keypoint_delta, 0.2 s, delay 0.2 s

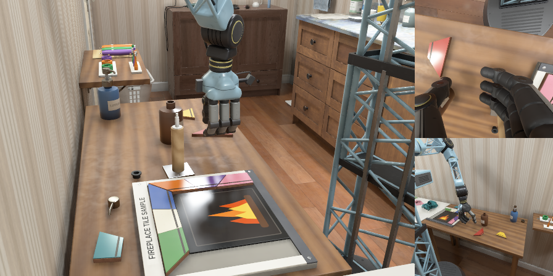R 30 435 1036, -3 100 8, 35 9 -93, 60, tips 0 -81 176, 30 2 172, 0 2 172, -30 2 172. Camera 514, 0 41 91, 100 -1 0

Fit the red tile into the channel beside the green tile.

R488526596531499506482500497t500499500i500501500m500501500r500500500
